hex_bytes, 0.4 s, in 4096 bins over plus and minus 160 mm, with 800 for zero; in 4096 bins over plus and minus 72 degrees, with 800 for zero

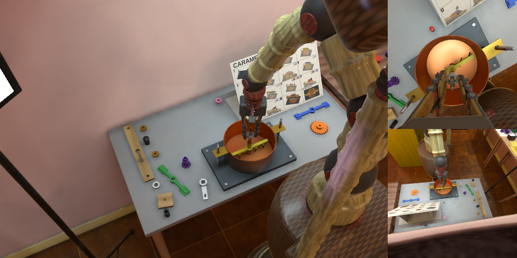R 141 1103 821, 0 100 -2, 99 0 -10, 26. Camera 2067, -5 79 61, 100 7 0

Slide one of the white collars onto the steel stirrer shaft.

807801A8C800800800D77
